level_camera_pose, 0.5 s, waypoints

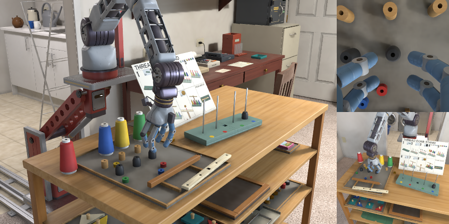R -42 500 1152, -16 98 14, 67 0 74, 39, tips 19 -27 147, 18 28 147, -18 28 146, -18 -28 146. Base. Camera 564, 0 32 95, 100 0 0
R489625538484598514567500574039t500500500i500500500m500500500r500500500 B500500500

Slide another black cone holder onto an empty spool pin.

R490634538484598514567501574039
